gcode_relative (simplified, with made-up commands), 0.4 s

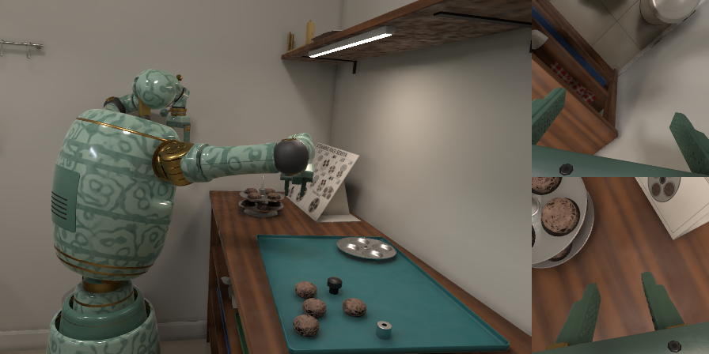R 566 -292 130, 37 33 -87, 67 -74 0, 44. L 445 262 241, 0 0 -100, 0 100 0, 110. Base. Camera -511 -1144 450, 72 67 -19, 69 -72 6

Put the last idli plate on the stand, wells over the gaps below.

T1 G91 G1 X-1.6 Y-89.6 Z-13.9 A0.3 B-0.1 C-7.9 S44.2
